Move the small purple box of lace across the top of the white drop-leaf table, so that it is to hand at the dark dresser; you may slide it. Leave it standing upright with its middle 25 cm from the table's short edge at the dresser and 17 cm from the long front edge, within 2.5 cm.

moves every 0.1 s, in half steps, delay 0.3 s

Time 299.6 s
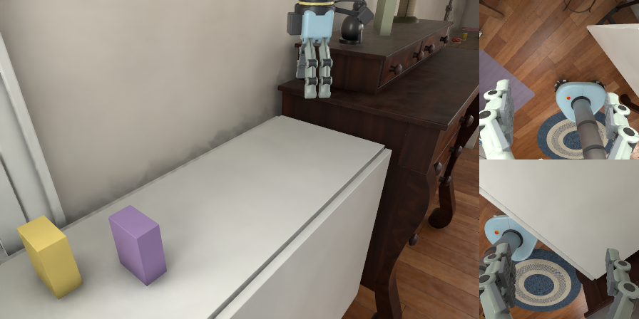C530 R528556411499600501491499600104e593467445 L478569233501600500491500600104e553537239

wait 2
R496500502498498502500
R488500505496498506500
R480500509496496508500
R475500513495494512500
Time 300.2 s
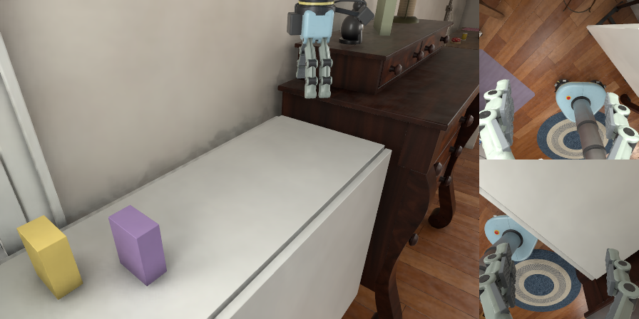C530 R527556411499600500491500600104e593468445 L478569233501600501491500600104e553537239

R467500516493492514500
R461504516491492519500
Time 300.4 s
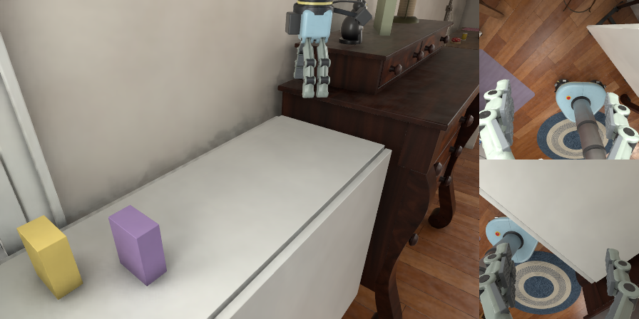C530 R525556412496600499489501599104e594470446 L478569233501600501491500600104e553537239

R455506518491490521500
R451510519489490523500e523598513
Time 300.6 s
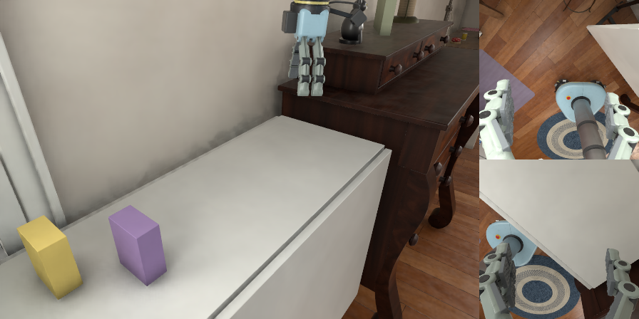C530 R522556414491600496487503599104e596476448 L478569233501600501491500600104e553537239

R445512517489490525500e522612507
R443520511491488527500
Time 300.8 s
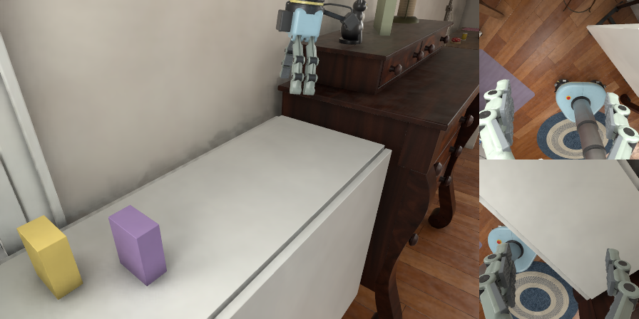C530 R518557416485599492483505598104e598482450 L478569233501600501491500600104e553537239

R440524505491486527500
R438530497491486527500
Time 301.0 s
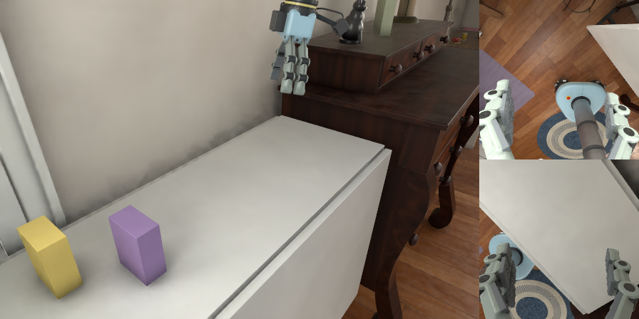C530 R512558418477597487479508597104e601494450 L478569233501600501491500600104e553537239

R435534485491486525500
R432538472491484525500
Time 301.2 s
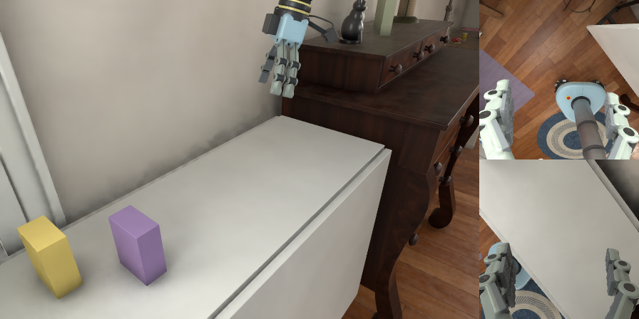C530 R507560419469594483473509596104e601506449 L478569233501600501491500600104e553537239

R432538458491482523500
R431538442493482522500
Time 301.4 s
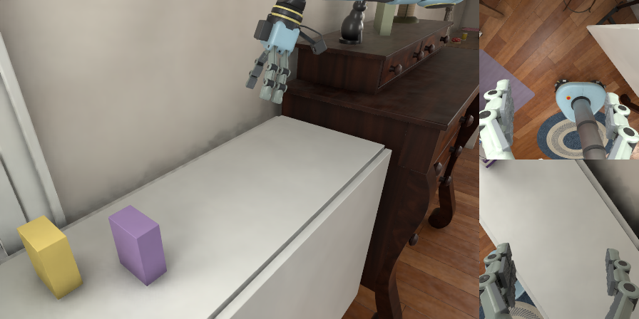C530 R500564418463590478467509594104e599519445 L478569233501600500491500600104e553537239

R430536426493482520500
R431532412493480520500
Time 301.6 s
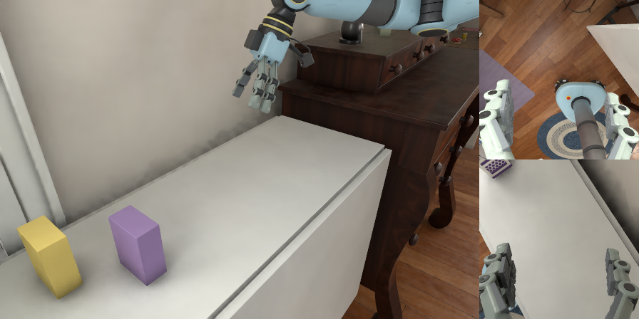C530 R493568414457586472460510591104e596531439 L478569233501600500491500600104e553537239

R435526401495478518500
R438518393497476516500 L502498500
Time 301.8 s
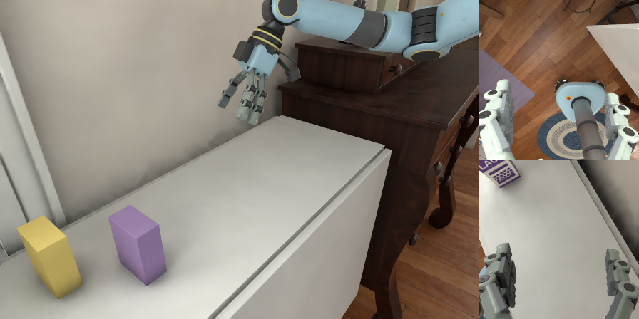C530 R486572407454582467454509588104e590541431 L478569233501600500491500600104e553537239

R444510389497476514500
R450504389497478514500
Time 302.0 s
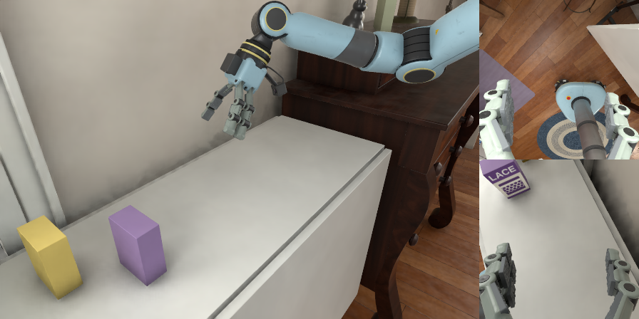C530 R479575398452579462446508584104e584549421 L478569233501600500491500600104e553537239

R458498392497480512500
R465492400497480512500
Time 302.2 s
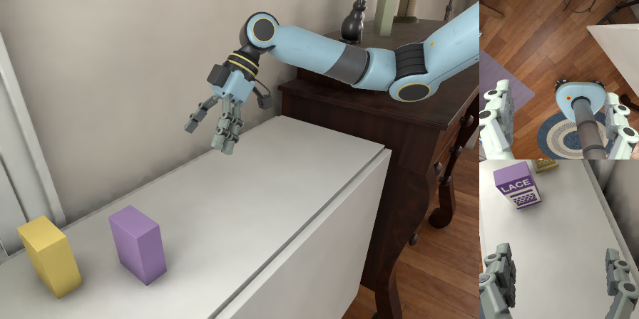C530 R473576387451576457439506579104e577553411 L478569233501600500491500600104e553537239

R473490411499482510500
R480490427498486508500
